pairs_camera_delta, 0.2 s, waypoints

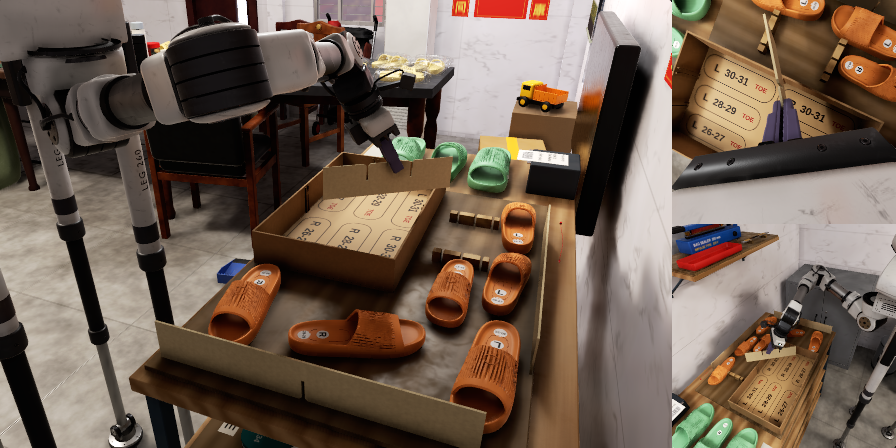R 109 -110 968, 47 73 50, 27 43 -86, 2. Base. Camera 513, 0 -89 -46

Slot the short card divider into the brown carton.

position x=-17 y=-11 z=+26 rotation rx=+0.2 ry=+14.5 rz=+7.9 grip=-2
